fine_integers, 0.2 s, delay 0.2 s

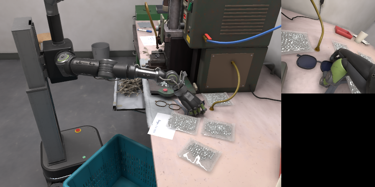R 617 -560 790, 29 10 -95, 38 -93 2, 30, tips 18 19 98, 19 81 98, 7 50 71, -12 46 64, -26 44 58. Camera 37 -1323 1488, 30 79 -54, 94 -35 0
61733,-55999,79012,-30032,-5937,-4755,3050,1827,1896,9786,1935,8143,9756,651,4990,7057,-1229,4599,6389,-2608,4388,5770

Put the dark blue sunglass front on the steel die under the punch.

61722,-55993,78789,-30033,-5935,-4749,3061,1839,1889,9767,1935,8243,9755,641,4995,7093,-1201,4592,6334,-2588,4387,5720
